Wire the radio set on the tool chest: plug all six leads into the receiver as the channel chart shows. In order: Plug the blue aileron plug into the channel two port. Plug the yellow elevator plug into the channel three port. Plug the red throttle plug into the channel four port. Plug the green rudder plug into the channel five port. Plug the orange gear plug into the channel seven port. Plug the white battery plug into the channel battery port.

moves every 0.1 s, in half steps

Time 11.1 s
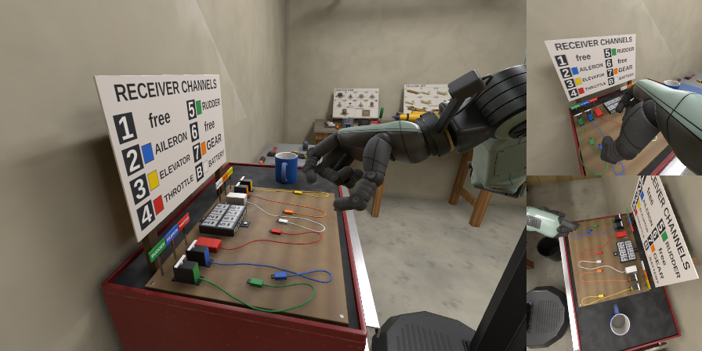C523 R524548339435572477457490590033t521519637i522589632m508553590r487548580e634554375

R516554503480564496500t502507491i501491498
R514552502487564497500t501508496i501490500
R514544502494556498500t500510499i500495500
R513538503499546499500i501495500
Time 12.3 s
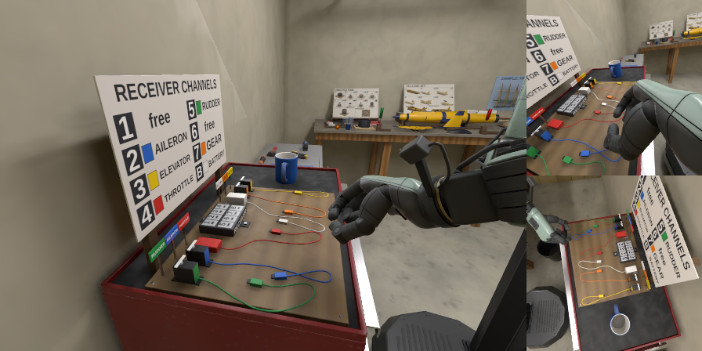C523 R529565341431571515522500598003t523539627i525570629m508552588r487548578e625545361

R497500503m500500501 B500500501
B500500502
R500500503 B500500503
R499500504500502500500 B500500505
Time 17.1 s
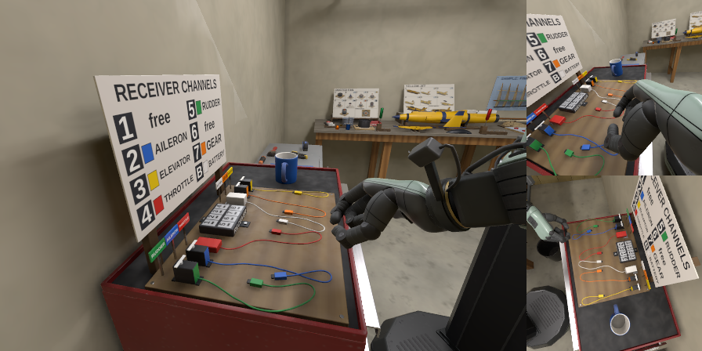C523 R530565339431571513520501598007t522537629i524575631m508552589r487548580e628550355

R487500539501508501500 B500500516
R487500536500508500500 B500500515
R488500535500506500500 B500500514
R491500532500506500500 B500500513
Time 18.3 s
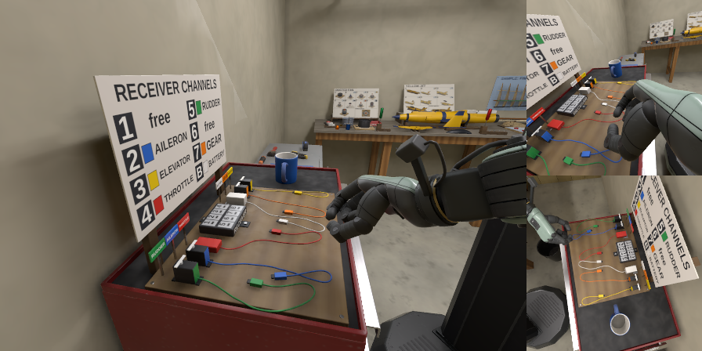C523 R528565342431571515522501598007t522537629i524575631m508552589r487548580e628551355

R497500513 B500500503
R498500509
R499500507
R499500507500502500500
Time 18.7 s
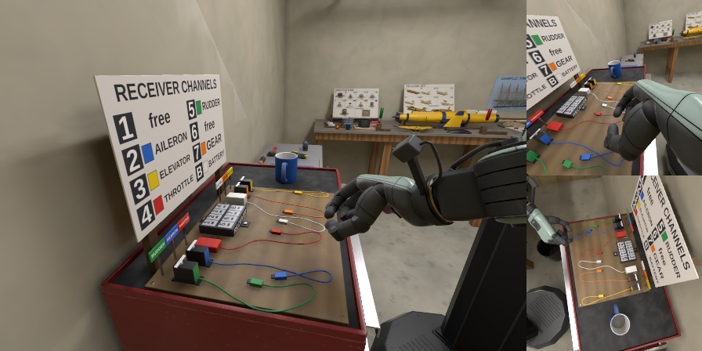C523 R528565343431570516523500597007t522537629i524575631m508552589r487548580e628551356

R499500504
R499500501
hold
hold
R499502499
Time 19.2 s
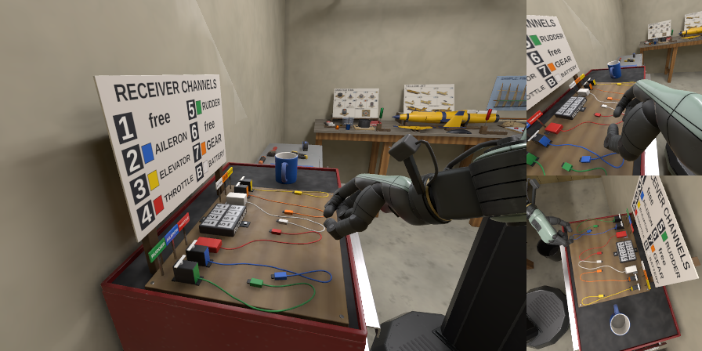C523 R528565344431570516524500597007t522537629i524575631m508552589r487548580e628551356

R488514492499492492500
R478528483497484482500
R469538478497478473500
R466540475497474470500
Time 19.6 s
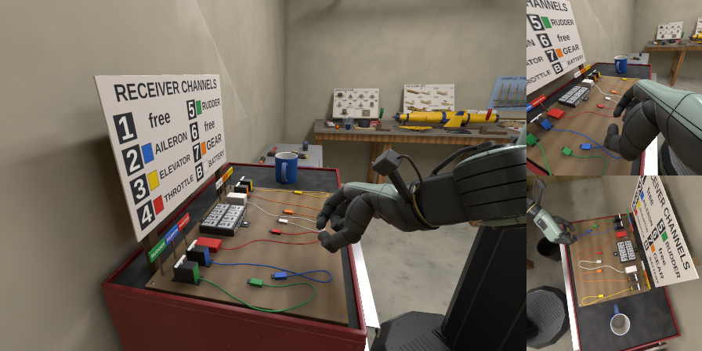C523 R524571341439579509513499599007t522537629i524575631m508552589r487548580e624549355

R466538478497474470500
R468534479496478475500
R468530488498486485500
R471524493498492493500
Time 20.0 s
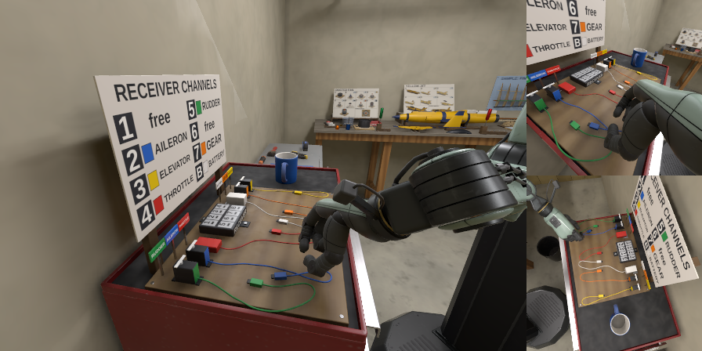C523 R517579336454589499498500600007t522537629i524575631m508552589r487548580e618545354

R483514495
hold
R500500500
hold
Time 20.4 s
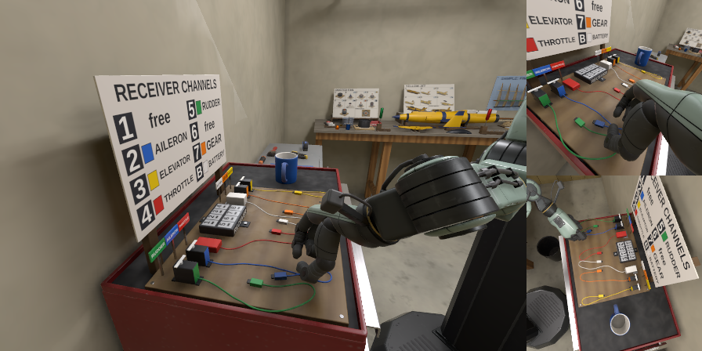C523 R515581335455589498496501600007t522537629i524575631m508552589r487548580e616544353

R499502501
R484508500
R472516499
R470524500
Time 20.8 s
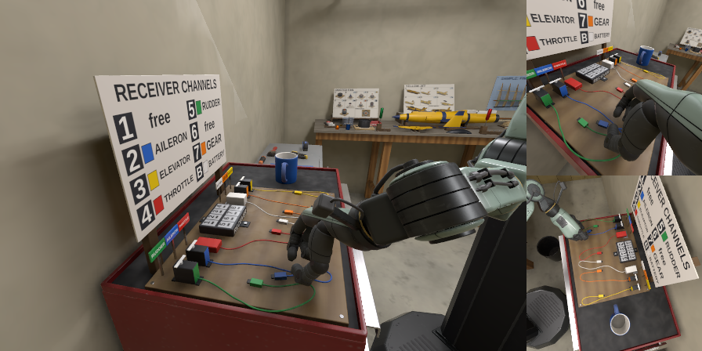C523 R511583335455589498496501600007t522537629i524575631m508552589r487548580e614543353

R479528500501500501500
R489526501
R497520500
R500510500
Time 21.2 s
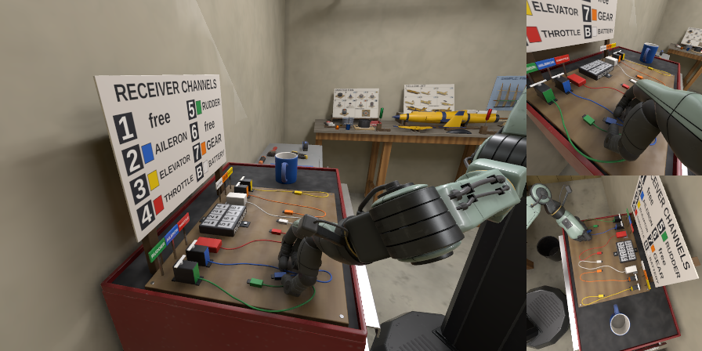C523 R508588335454589499496500600007t522538629i524575631m508552589r487548580e612541352

hold
Ri499501500
Rt499500500
Rt500503500i500498500
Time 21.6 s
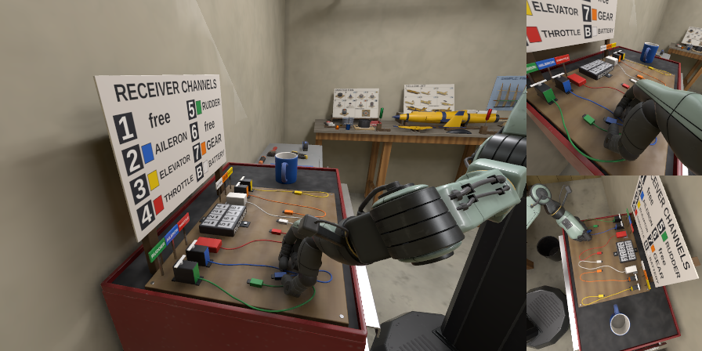C523 R508588335454589498496500600007t522538628i524575630m508552589r487548580e612541352

Rt500505500i501495500
hold
Ri500495500
Ri500495500
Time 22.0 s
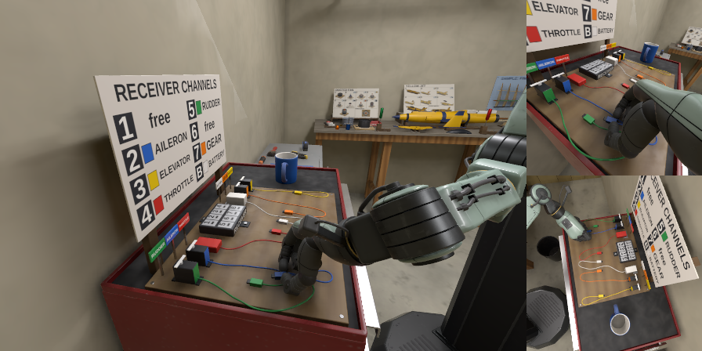C523 R508588335454589498496500600000t523542628i524570630m508552589r487548580e612541352

Rt499502500
Rt499500500i500499500r500500499
Rt500503498i501496498m500500497r500501497
Rt500504498i501495498m500500496r500500496
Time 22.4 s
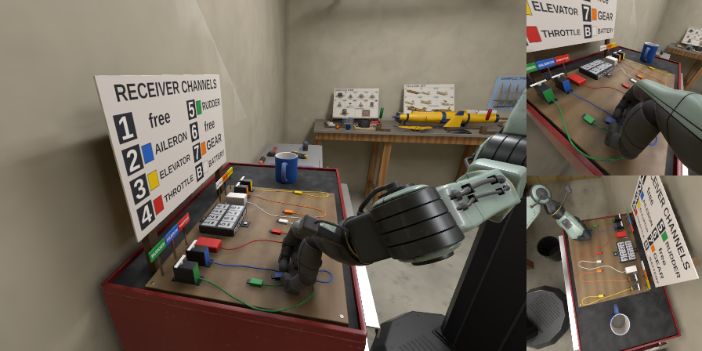C523 R508588335454589498496500600000t523541628i525568630m508553588r487549578e612541352

Rm500500496r500500496
Rm500500496r500500497
Rm500500496r500500497
Rt500505499m500500496r500500497
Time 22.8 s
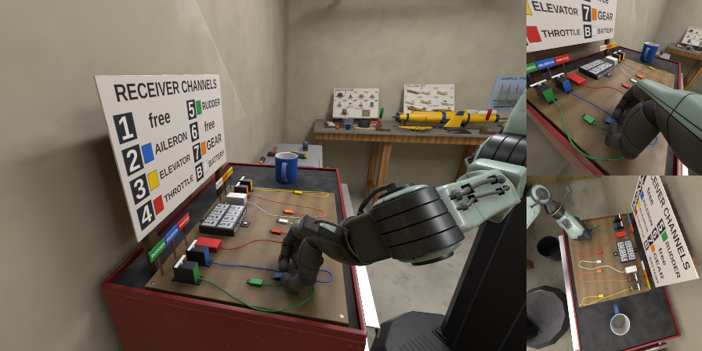C523 R508588335454589498496500600000t523541628i525568631m508553582r487549574e612541352

Rm500500496r500501497
Rm500500496r500501497
hold
R500502500m500501497r500501497
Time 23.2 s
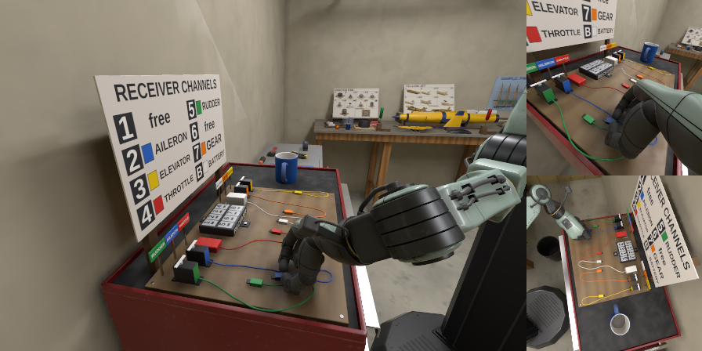C523 R508588335454589498496500600000t523542628i525568631m508553578r487550570e612541352

R500492500
R500480500
R496464502r499501499
R489452504
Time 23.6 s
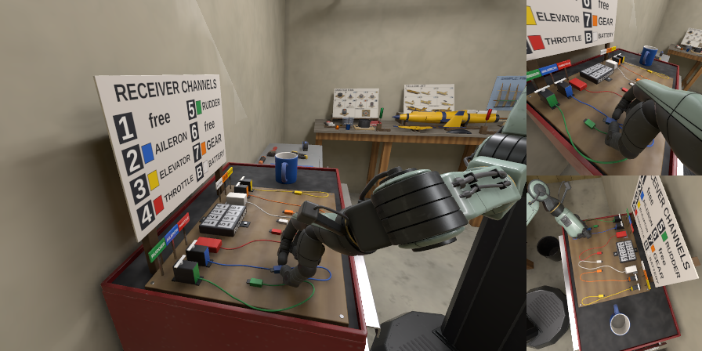C523 R507583335454589498496500600000t523542629i525568631m508554576r486551568e612541352

R479456506
R473466506
R482482505
hold
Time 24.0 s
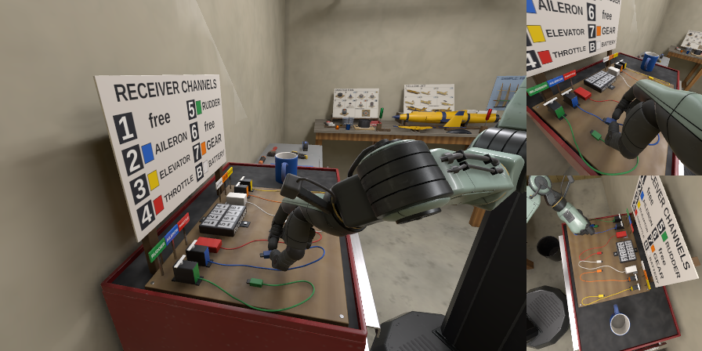C523 R503577337454589498496500600000t523542629i525568631m508554576r486551568e608538351

hold
R501498499
hold
hold
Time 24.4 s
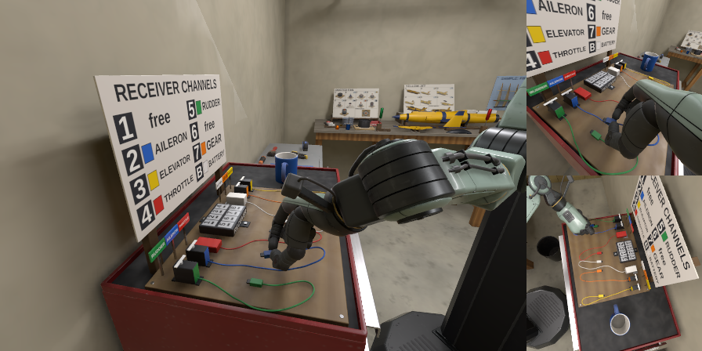C523 R503576336454589498496500600000t523542629i525568631m508554576r486551568e608538351

hold
R496496507500490494500t500505498i501494497
R492492515499478489500
R488490519499470486500
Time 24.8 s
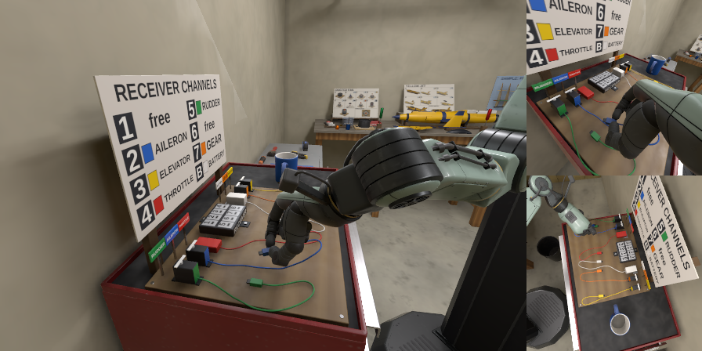C523 R502575338460591494485501599000t522542629i525568631m508554576r486551568e608539353

R487488521500462484500
R484488524500454482500
R482488524500446482500
R483488525500440484500
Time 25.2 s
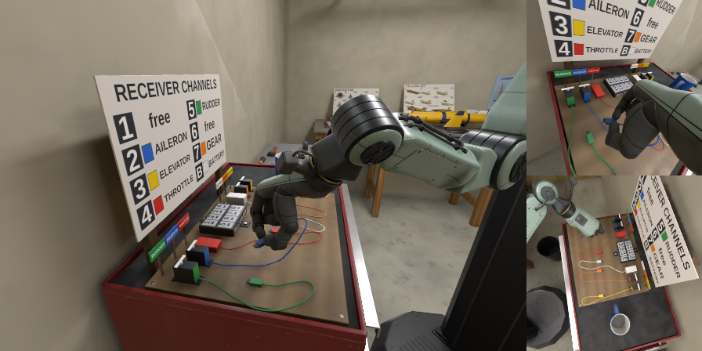C523 R500573343478596482450505586000t522542629i525568631m508554576r486551568e607541360

R483488525503436487500
R483490525505434491500
R482492524505434497500
R482494524507434501500
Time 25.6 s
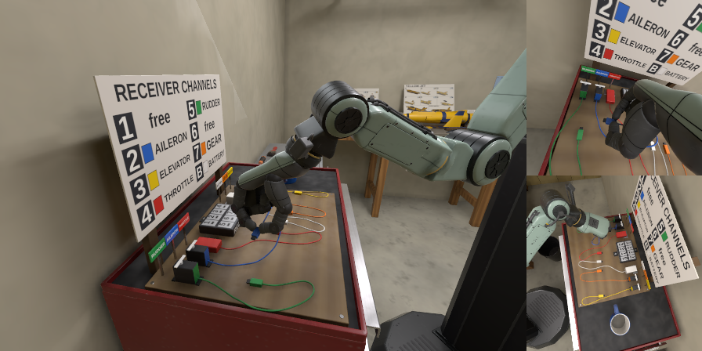C523 R496571348494598479414505552000t522542629i525568631m508554576r486551568e606543368

R483494525509434505500
R484496524510436509500
R483496522512438513500
R483494522515440519500
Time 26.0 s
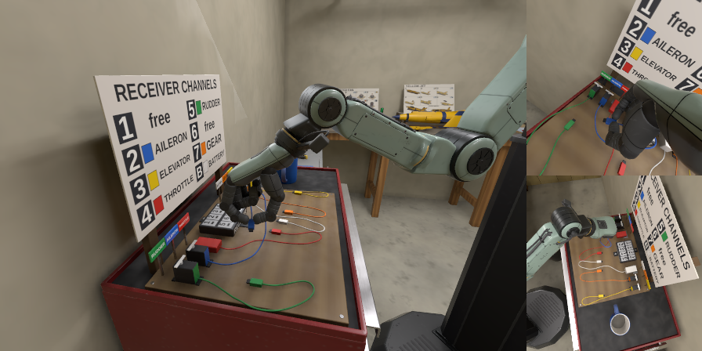C523 R492570353495599487400495505000t522542629i525568631m508554576r486551568e606543376

R484496524518440522500
R486496522520444523500
R486496522522448527500
R484498524525450530500
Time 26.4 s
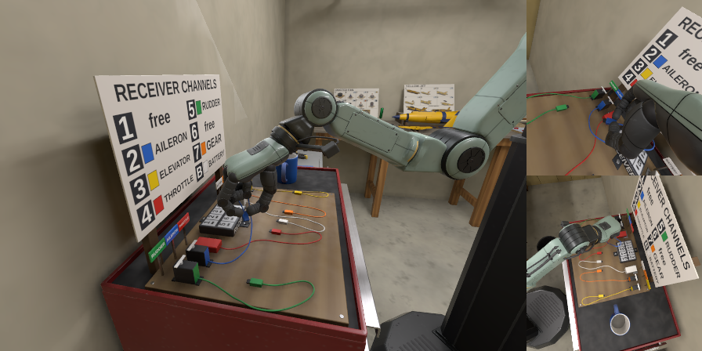C523 R488569359479598498410480461000t522542629i525568631m508554576r486551568e607545381

R486498522525452530500
R486498522527456529500
R484498524529460531500
R486498525529462534500
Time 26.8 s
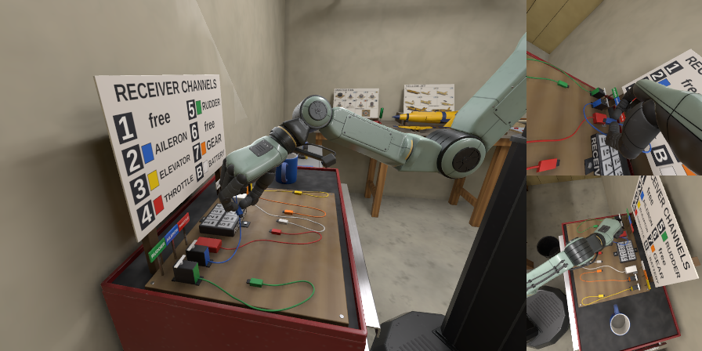C523 R484568364456589508434473430000t522542629i525568631m508554576r486551568e609546385

R486500525529464534500
R485502526532468533500
R485502526532470533500
R485502526529472534500
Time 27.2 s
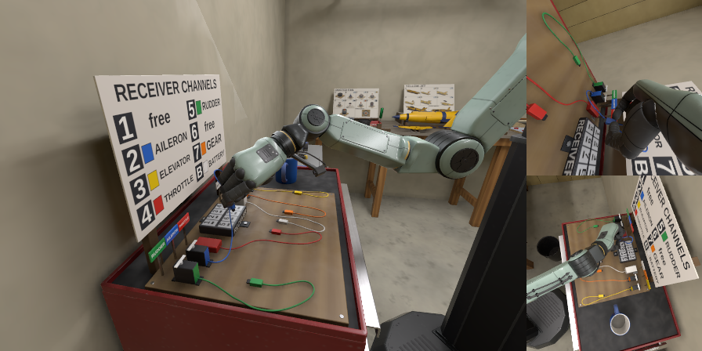C523 R479567370432572513461479411000t522542629i525568631m508554576r486551568e611547388

R483504528528476532500
R483506528526480531500
R486510522523484525500
R490514518518488522500
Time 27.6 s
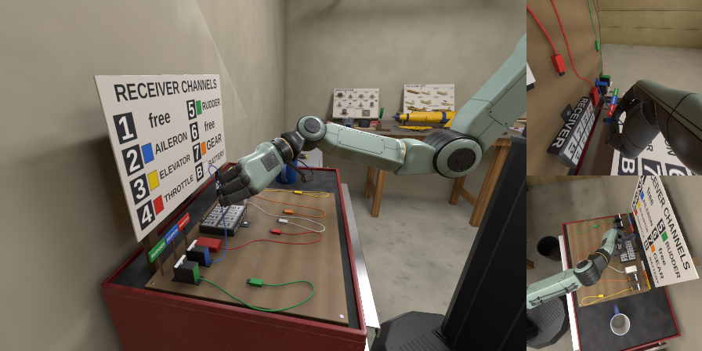C523 R475568376416553514478489403000t522542629i525568631m508554576r486551568e612548390

R491518513512492513500
R491526508507496507500
R492526503
R496526502
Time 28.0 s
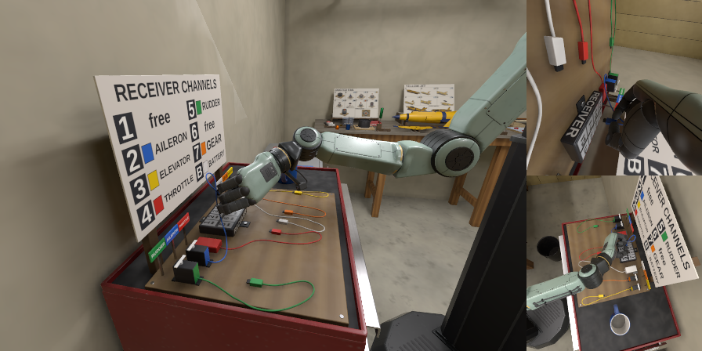C523 R473573378413548514481493402000t522542629i525568631m508554576r486551568e612547391

R499516501
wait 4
R499500499
hold
R500500497
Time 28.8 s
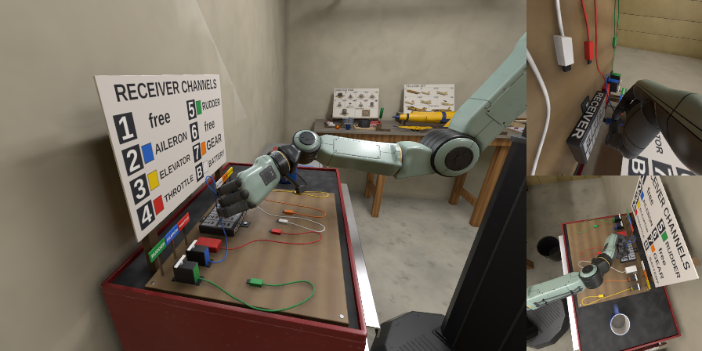C523 R473575378413548514481493402000t522542629i525568631m508554576r486551568e611547391

hold
hold
hold
R497502503499500501500t501511495i502489494m500500501r500500501
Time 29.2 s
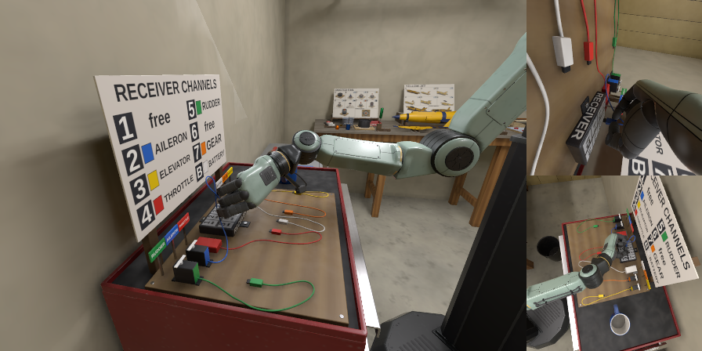C523 R473575377413548514481493402000t522542629i525568631m508554576r486551568e611547391

R495506506t503518490i504483489m500500502r501500502
R490506505497500500500t504523487i505479486m500500501r500500501
R489504504496500502500t503521488i504480487m500500499r500500499
R489500504496500502500t503517491i504483490m500501498r500501498
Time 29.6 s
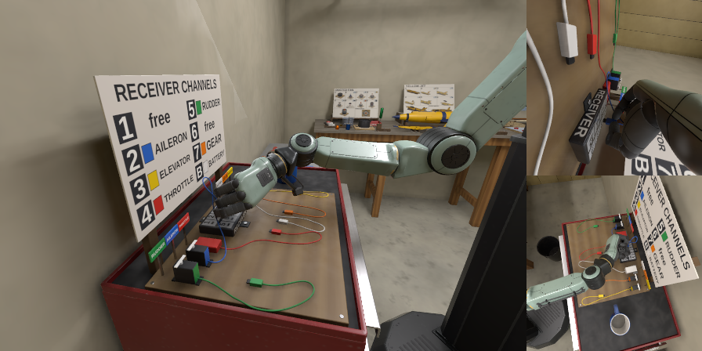C523 R471576378413547512481490402000t522543629i525568631m508554577r486551568e610546392

R492500503t502513494i503487493m500501497r500501497
Rt502511495i503488494r500501499
Rm500500499
Rm500500501r500500501
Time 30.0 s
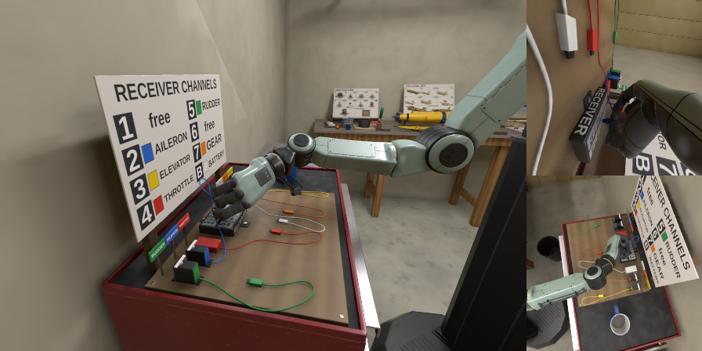C523 R470576379413547512481490402000t522543629i527567632m508555574r486552567e609545392

hold
hold
hold
hold
R500504497
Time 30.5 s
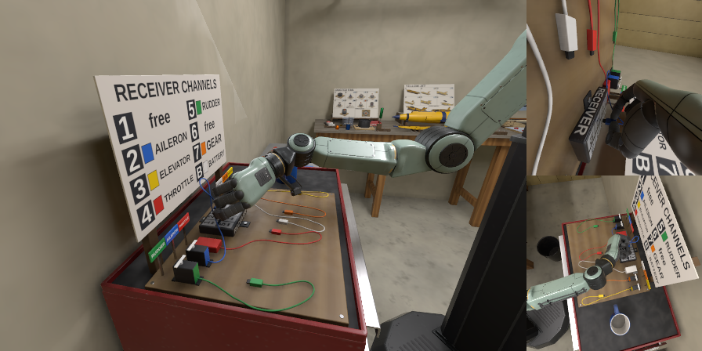C523 R470576379413547512481490402000t522543629i527567632m508555575r486552567e609545392

R500506497
R499504499
R499504501
R497504500501498499500t502514493i500486491
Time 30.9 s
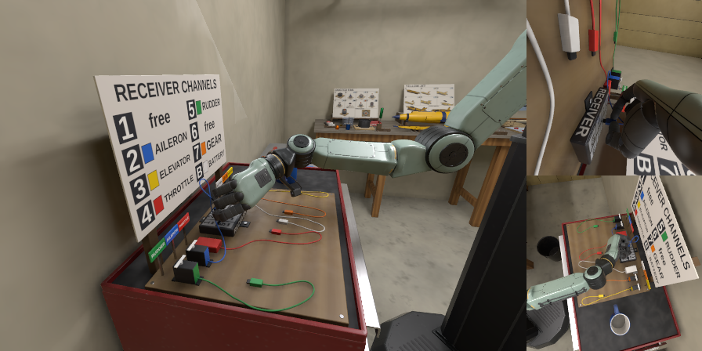C523 R470576378413547512481490402000t522543629i527567632m508555575r486552567e608545392

R499506499504498498500t502516492i500484490
R499506499508500497500t503518490i501482488
R500508497511500496500t503520489i501480487
R498508496510500498500t504522487i503478485
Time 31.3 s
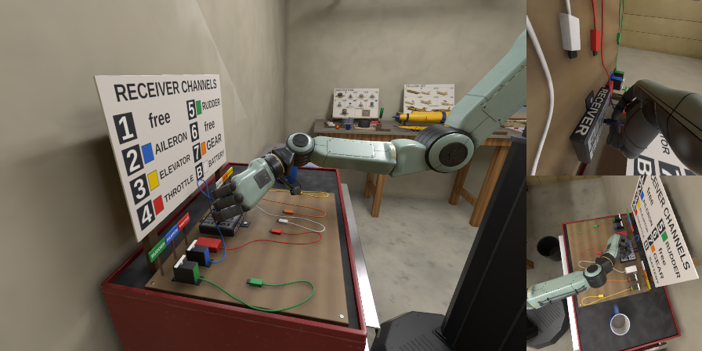C523 R470577378413548514481495402000t520543629i525568632m508555575r486552567e608545391

Rt506524486i505477483
R500508500497500500500
R501508501490498502500
R502510504483498504500
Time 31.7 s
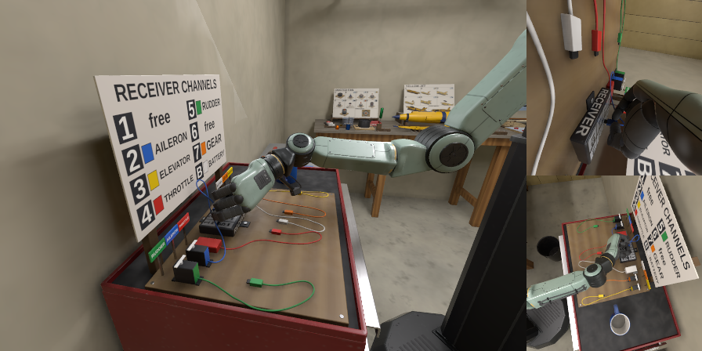C523 R470577378413548513482494402000t519543629i524568633m508555575r486552567e608545392

R503512505480500504500
R503512505485500502500
R502514504489498501500
R500514500499498499500
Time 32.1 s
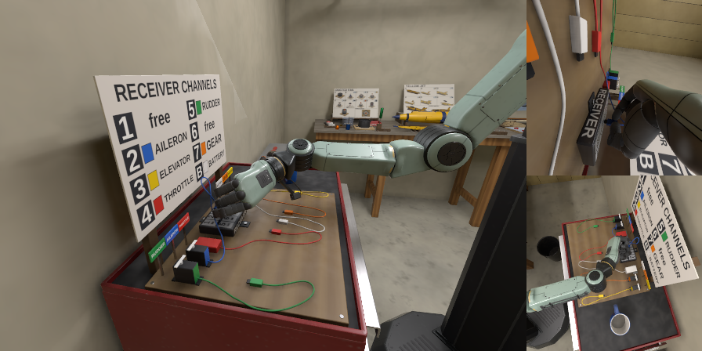C523 R470577379412546507483482403000t519543629i524568633m508555575r486552567e608545393

R500516497508500497500
R500516494515500495500
R500518494519500493500
R500520494518500495500
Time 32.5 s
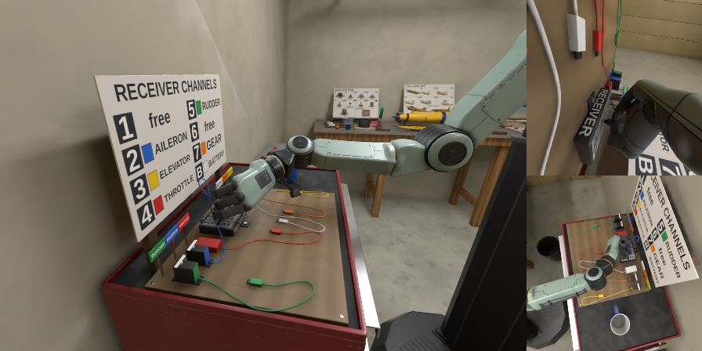C523 R470577378413547512482492402000t518543629i524568633m508555575r486552567e608545392

R500520494514498496500
R501520499503498497500
R501522501492500501500
R502524504483500501500
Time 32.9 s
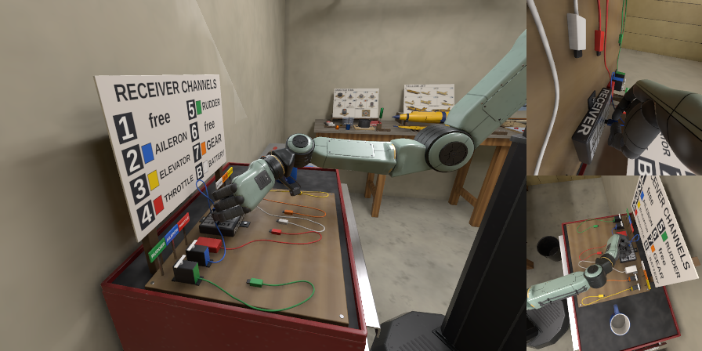C523 R470578378413547512483494402000t518543629i524568633m508555575r486552567e608545392

R503524505480498501500
R502522504486498501500
R501520501493500499500
R503520497503500497500
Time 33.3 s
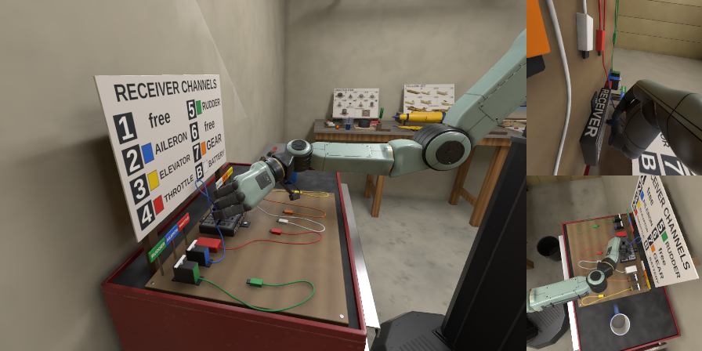C523 R470578379412547507483483403000t517544629i524568633m508555575r486552567e607544393

R502520494511500496500
R501522496511500496500
R503522497
hold
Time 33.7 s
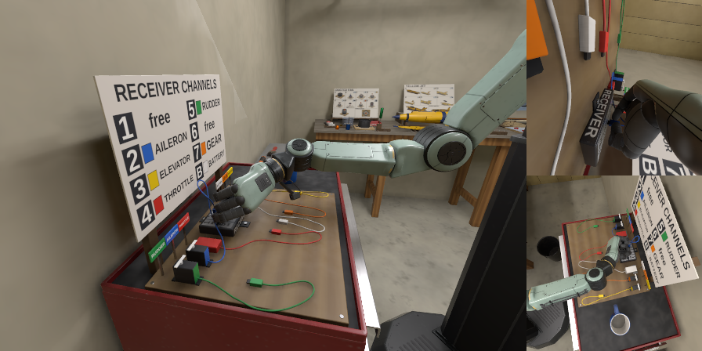C523 R470579378412547510483489402000t517544629i524568633m508555575r486552567e607545393

hold
hold
R501506499t508523487r500499500
Rt507517491i504482488m500499503r500498503
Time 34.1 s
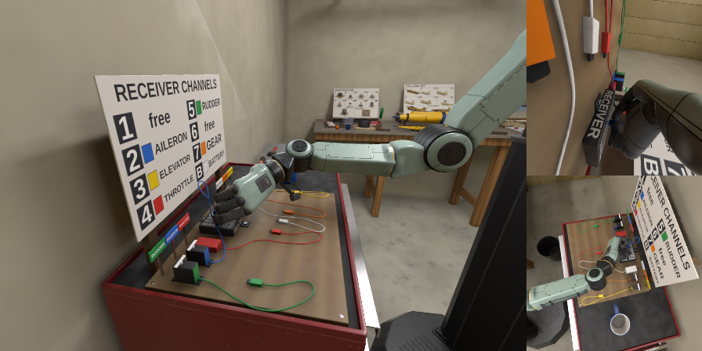C523 R470580378412547510483489402000t517543629i524568633m508555575r486552567e608545393

R500504500t506506496i502494494m500499507r500499506
Rt505498500i500503498m500498510r501496509
R501502499t504497500i499505498m500500507r500497508
R501498499t503497500i499505499m500500507r500499506
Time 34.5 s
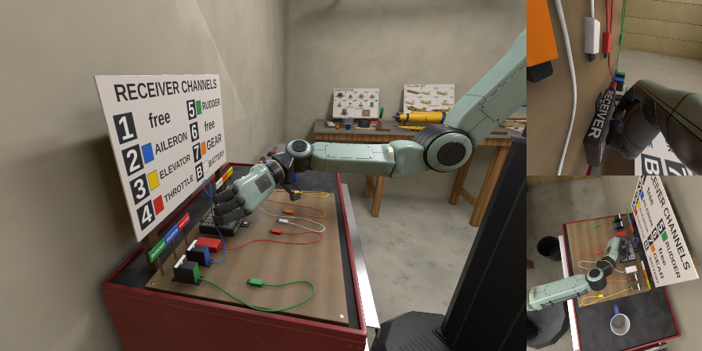C523 R470580378413548510483490402000t522542628i524570630m508553585r487548576e608545393

R500490500501500499500t501498500i500502500m500500503
R500486500504502498500m500500502
R501482499507504498500t499500500m500500501
R501482499508504497500
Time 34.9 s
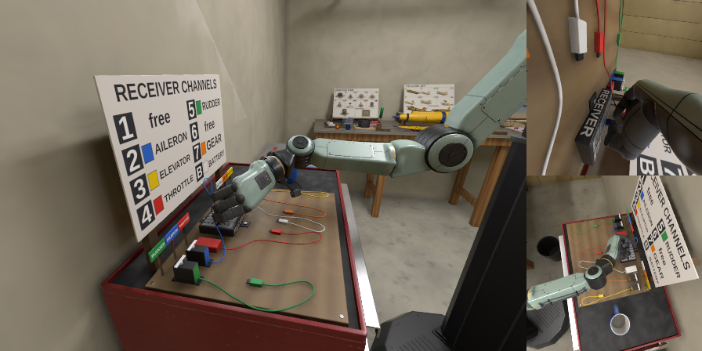C523 R470578378413548513482493402004t523540628i524572630m508553589r486549579e608545392

R497480500508504497500
R494482500507504495500m500500501
R489486501505504497500
R487492502504504498500
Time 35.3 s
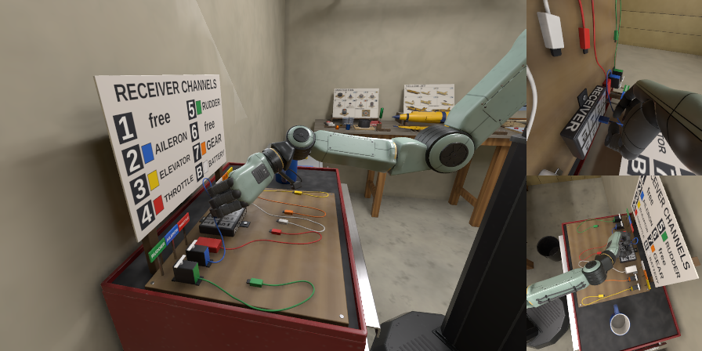C523 R469574379415550518479499402003t522540628i524572630m508553590r486549579e607544391

R493498502
hold
R500500500
hold
Rt500501500i500499500
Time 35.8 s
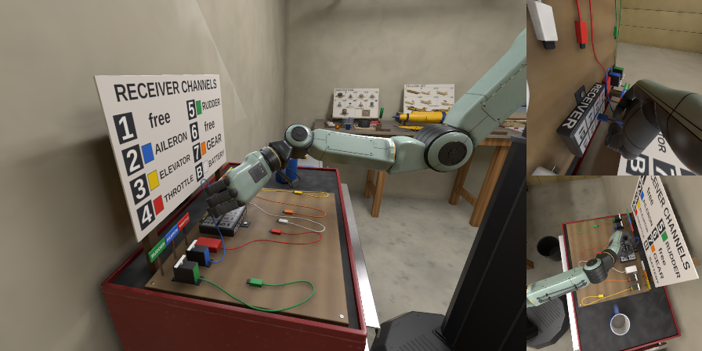C523 R468574379416550519478499403003t522540628i524572630m508553590r486549579e606544391

Rt500505500i500495500
hold
Rt500504500i500495500
Rt500503500i501495500
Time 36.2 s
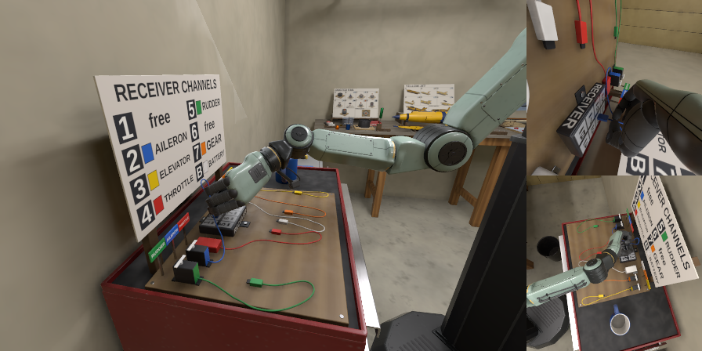C523 R468574379416550519478499403000t522545628i525567631m508553590r486549579e606544391

Rt500503500i501495500
R500502500t500503500i501495500
R500504500t500504500i500495499
R500508500t500505500i500495499
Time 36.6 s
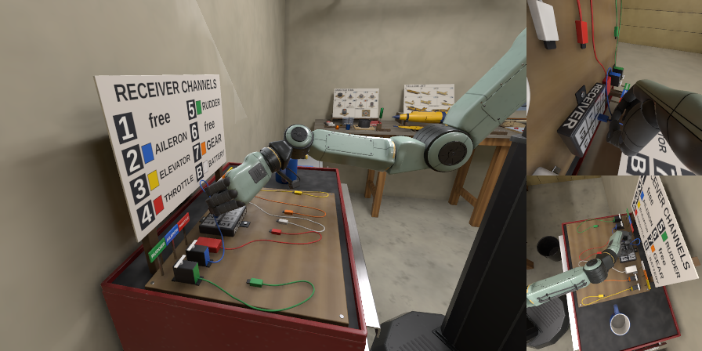C523 R468574379415550519478499403000t522547630i525563632m508553590r486549579e606544391

R500510500t500502498i500497498
R500510500t501505496i501494496m500500497r500500498
R500514500t502508495i502491494m500499496r500500496
R500514500t502509496
